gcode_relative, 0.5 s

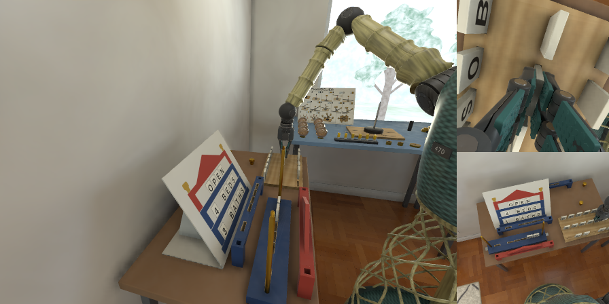R 521 -530 43, -1 0 -100, -99 15 1, 7. Camera 670 581 515, 13 -91 -39, -99 -13 -2

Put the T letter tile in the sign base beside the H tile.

G91 G1 X7.2 Y17.7 Z64.2 A0.0 B0.0 C0.0 S0.3
